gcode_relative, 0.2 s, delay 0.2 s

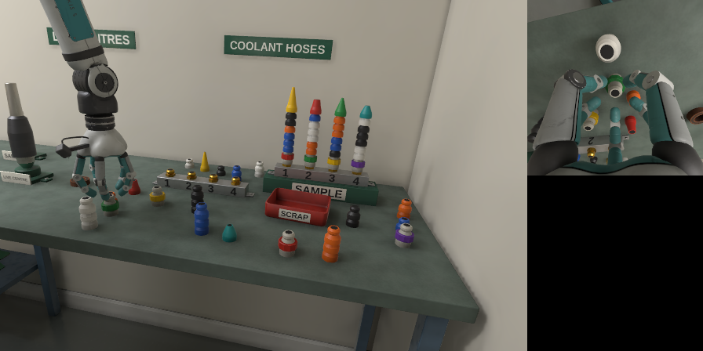R 409 240 928, 0 0 -100, 9 100 0, 50, tips 0 -33 147, 31 -10 147, 19 27 147, -19 26 147, -31 -10 147. Base. Camera 508 -546 1231, 34 88 -33, 94 -34 6

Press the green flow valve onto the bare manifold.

G91 G1 X0.2 Y-0.6 Z-4.6 A0.0 B0.0 C0.0 S34.0
M100 (thumb) 0.0 3.5 0.0
M100 (index) -4.0 1.5 0.1
M100 (middle) -2.3 -3.3 0.1
M100 (ring) 2.3 -3.2 0.1
M100 (little) 4.0 1.5 0.1
